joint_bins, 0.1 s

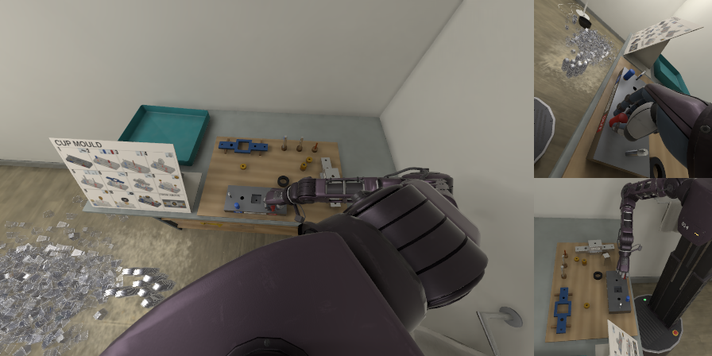R joints -2 60 -49 118 32 -31 7, 290 -156 65, -1 3 -100, 66 75 2, 7, tips 12 28 104, 22 48 105, 2 48 104, -9 36 47, -18 35 43. Torso joints 880. Base. Head -28 62. Camera 105 -33 722, 42 -22 -88, -47 -88 0

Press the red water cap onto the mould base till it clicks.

128 128 128 128 128 128 128 0 127 127 129 128 129 129 128 128 128 128 128 127 128 128 128 128 128 128 128 128 128
